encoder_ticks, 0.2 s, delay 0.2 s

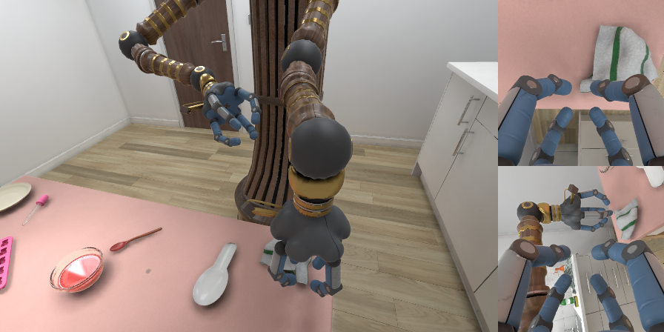R joints 42 62 -115 114 -19 -25 -57, 642 151 1043, 53 81 -26, -69 24 -68, 50, tips 0 -35 179, 35 0 179, 0 35 179, -35 0 179. L joints -5 51 39 48 -30 -92 32, 843 382 863, 0 0 -100, -57 -82 0, 45, tips 0 32 179, 32 0 179, 0 -32 179, -32 0 179. Torso joints 451. Camera 1124 434 1309, -72 -41 -56, -46 89 -7
2524,2755,741,3349,1834,1762,1398,50,0,-35,179,35,0,179,0,35,179,-35,0,179,1994,2632,2496,2593,1711,1006,2408,45,0,32,179,32,0,179,0,-32,179,-32,0,179,451

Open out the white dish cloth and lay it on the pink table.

2523,2755,741,3347,1834,1763,1398,49,0,-34,179,34,0,179,0,34,179,-34,0,179,2020,2629,2492,2504,1717,1089,2428,45,0,32,179,33,0,179,0,-33,179,-32,0,179,451
